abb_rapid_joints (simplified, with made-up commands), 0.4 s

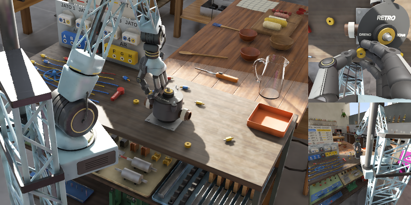R joints -12 22 19 126 -13 34 102, 507 242 972, 0 -1 -100, 48 -88 1, 22, tips 0 -19 175, 30 11 175, 0 26 179, -30 12 175. Torso joints 519. Base. Camera -321 -1158 2010, 43 71 -56, 87 -50 4
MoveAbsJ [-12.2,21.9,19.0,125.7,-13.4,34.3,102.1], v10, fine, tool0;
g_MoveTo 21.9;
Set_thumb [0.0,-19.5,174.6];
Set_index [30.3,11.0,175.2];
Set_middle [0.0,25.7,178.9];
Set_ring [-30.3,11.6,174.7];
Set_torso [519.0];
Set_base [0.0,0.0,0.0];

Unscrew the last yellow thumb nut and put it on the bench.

MoveAbsJ [-2.8,23.3,29.6,126.0,-20.3,35.5,62.4], v150, fine, tool0;
g_MoveTo 7.4;
Set_thumb [0.0,-8.4,170.7];
Set_index [30.3,11.9,175.2];
Set_middle [0.0,10.3,174.5];
Set_ring [-30.3,12.4,175.4];
